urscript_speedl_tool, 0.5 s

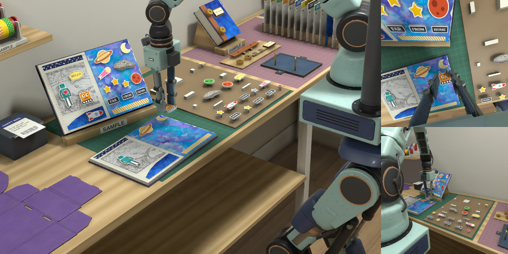R -107 838 1646, 1 100 0, 62 -1 79, 32. Base. Camera 917, -2 49 87, 100 4 0

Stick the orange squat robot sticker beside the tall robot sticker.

speedl(in_tool([-0.089, -0.214, 0.002, 0.00, 0.00, 0.00]), a=5)
rq_move(204)
set_base([0.000, 0.000, 0.000])
